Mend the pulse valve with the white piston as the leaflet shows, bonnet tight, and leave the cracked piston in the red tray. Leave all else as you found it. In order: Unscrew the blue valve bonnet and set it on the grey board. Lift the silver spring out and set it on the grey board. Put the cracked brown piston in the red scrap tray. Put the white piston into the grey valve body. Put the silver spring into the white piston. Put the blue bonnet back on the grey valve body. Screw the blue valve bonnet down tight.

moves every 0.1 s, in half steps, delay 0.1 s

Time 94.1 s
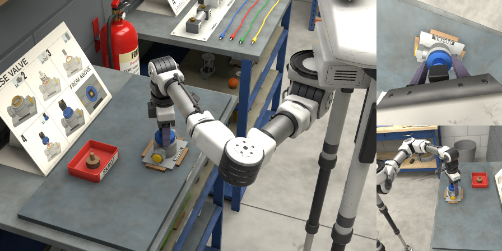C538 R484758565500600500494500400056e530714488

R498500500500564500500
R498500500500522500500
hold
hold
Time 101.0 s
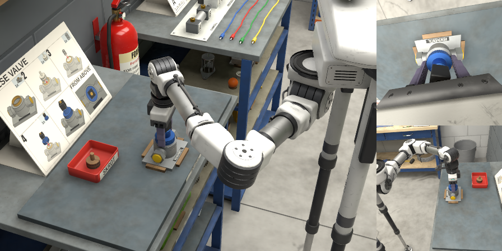C538 R484759565500600500460500408057e529716488

hold
hold
R498500500500498500510
R498500500500498500509
hold
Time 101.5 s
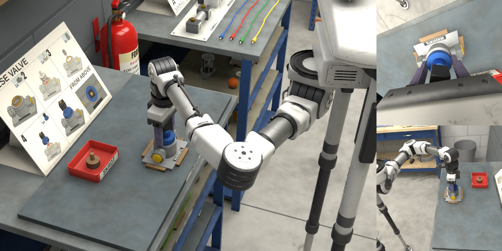C538 R484759565500600500455500410057e529716488

hold
R500500500500492500500e502490498
R500500500500454500500e505484497
R500500500500414500500
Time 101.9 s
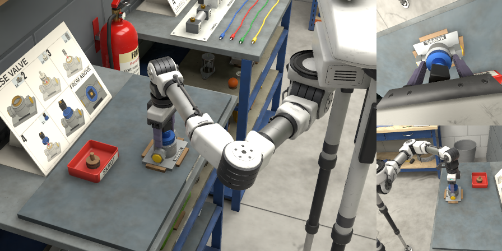C538 R484759565500600500469500405066e530714488

R500500500500396500500
R500500500500394500500e505482497
R502500500500392500500
R502500500500392500500e504478499
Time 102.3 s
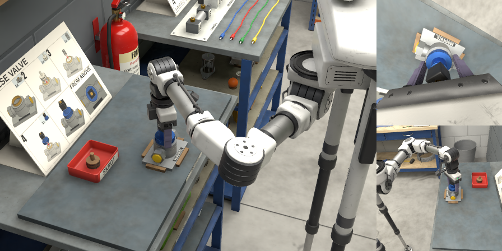C538 R484758565500600500547500412066e530711487

R500502500500392500500
R498500500500392500500e504476501
R500500500500392500500
R500498500500394500500e504478501
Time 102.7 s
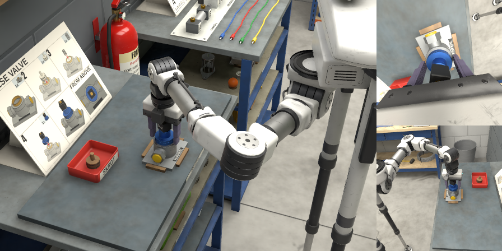C538 R484759565500600500596500474066e531706487

R500500500500394500500
R500500500500392500500e506474501
R500500500500392500500
R500500500500392500500e505470503
